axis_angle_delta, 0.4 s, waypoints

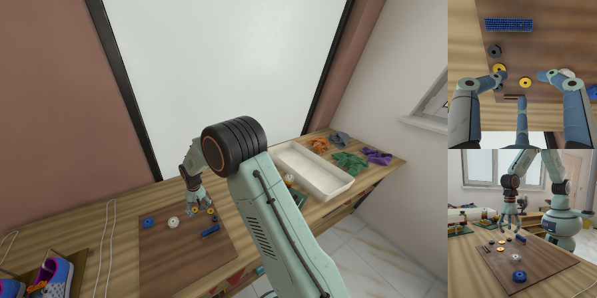R 497 99 115, -1 0 -100, 50 87 -1, 57, tips 0 -37 146, 31 18 146, -32 18 146. Base. Camera 48 172 780, 73 -36 -58, -44 -90 0

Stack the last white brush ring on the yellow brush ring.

position: 3.5 13.0 -4.7; gripper: 5.7; thumb: 0.0 0.0 0.0; index: 0.0 0.0 0.0; middle: 0.0 0.0 0.0
base: 0.0 0.0 0.0
